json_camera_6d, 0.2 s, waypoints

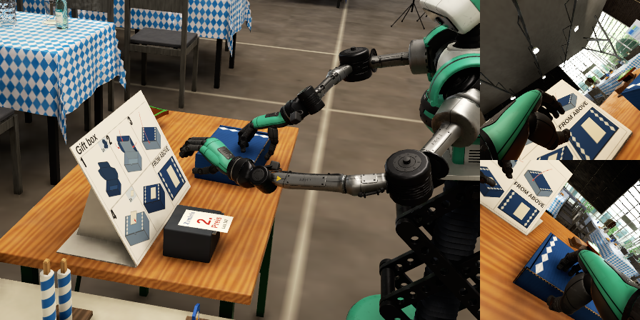R 46 -25 1867, -25 87 43, -94 -33 12, 58, tips 15 12 124, 22 82 126, 4 87 126, -13 82 122, -26 83 111. L -117 3 1634, -74 30 61, 35 93 -3, 30, tips 15 -24 125, 21 -69 126, 4 -69 125, -13 -70 122, -27 -72 110. Base. Camera 811, 8 -91 -40
{"right": {"position": [0.046, -0.025, 1.867], "rotation": [-0.249, 0.373, -0.894, -0.936, -0.329, 0.124], "gripper": 0.058, "thumb": [0.015, 0.012, 0.124], "index": [0.022, 0.082, 0.126], "middle": [0.004, 0.087, 0.126], "ring": [-0.013, 0.082, 0.122], "little": [-0.026, 0.083, 0.111]}, "left": {"position": [-0.117, 0.003, 1.634], "rotation": [0.574, -0.196, 0.795, 0.354, 0.935, -0.026], "gripper": 0.030, "thumb": [0.015, -0.024, 0.125], "index": [0.021, -0.069, 0.126], "middle": [0.004, -0.069, 0.125], "ring": [-0.013, -0.070, 0.122], "little": [-0.027, -0.072, 0.110]}, "base": [0.000, 0.000, 0.000]}

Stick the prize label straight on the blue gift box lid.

{"right": {"position": [0.047, -0.043, 1.869], "rotation": [-0.232, 0.373, -0.898, -0.943, -0.312, 0.114], "gripper": 0.050, "thumb": [0.015, 0.016, 0.124], "index": [0.021, 0.077, 0.126], "middle": [0.004, 0.082, 0.126], "ring": [-0.013, 0.077, 0.122], "little": [-0.027, 0.086, 0.109]}, "left": {"position": [-0.118, 0.003, 1.634], "rotation": [0.574, -0.196, 0.795, 0.355, 0.935, -0.025], "gripper": 0.030, "thumb": [0.015, -0.024, 0.125], "index": [0.021, -0.069, 0.126], "middle": [0.004, -0.069, 0.125], "ring": [-0.013, -0.070, 0.122], "little": [-0.027, -0.071, 0.109]}, "base": [0.000, 0.000, 0.000]}
